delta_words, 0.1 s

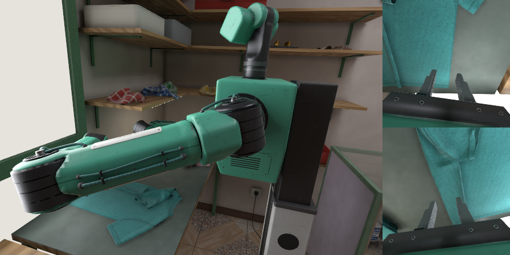R -231 484 906, -19 98 10, -47 0 -88, 41. L -370 491 736, -18 98 9, -45 0 -89, 41. Base. Camera 1387, 1 28 96, 100 -5 0

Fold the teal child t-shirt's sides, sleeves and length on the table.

R right 29 down 2 near 36 tipaway 1 cw 3 tipleft 1 L left 22 down 1 away 6 ccw 1 B500500500
